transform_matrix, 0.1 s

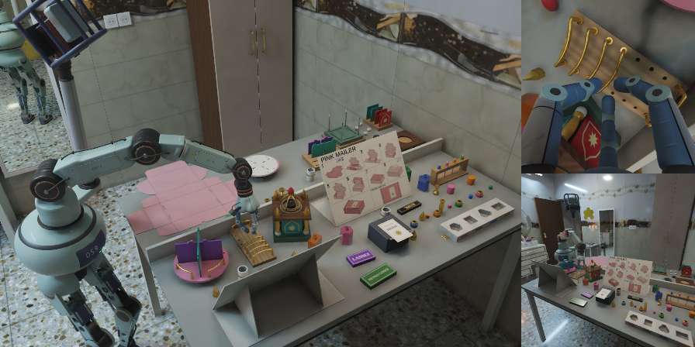R 624 302 89, 19 -16 -97, -76 61 -25, 18, tips 0 -17 146, 14 8 147, -14 9 147. Base. Camera 1266 -909 1271, -36 75 -56, 91 41 -4
matrix: -0.626 -0.756 0.189 0.624 -0.780 0.606 -0.159 0.302 0.006 -0.247 -0.969 0.089; gripper: 0.018; thumb: 0.000 -0.017 0.146; index: 0.014 0.008 0.147; middle: -0.014 0.009 0.147
base: 0.000 0.000 0.000

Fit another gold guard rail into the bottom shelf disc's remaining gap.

matrix: -0.626 -0.756 0.190 0.624 -0.780 0.606 -0.159 0.301 0.005 -0.248 -0.969 0.065; gripper: 0.017
